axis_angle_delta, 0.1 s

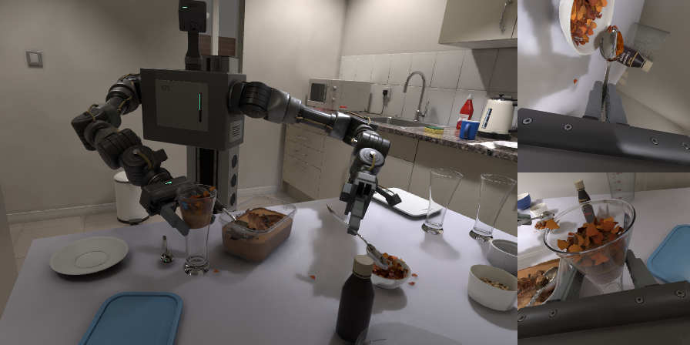R 604 339 112, 28 88 -38, 95 -30 0, 60. L 455 642 102, 89 -5 -45, 45 12 88, 7. Camera 1111 634 404, -91 -30 -29, -33 94 6

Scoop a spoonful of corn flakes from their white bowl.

right position: 0.0 0.0 0.1; rotation: 1.00 -0.02 0.08 0.2; gripper: 5.0
left position: 1.6 -0.2 0.0; rotation: 0.00 -0.02 1.00 12.6; gripper: 0.0
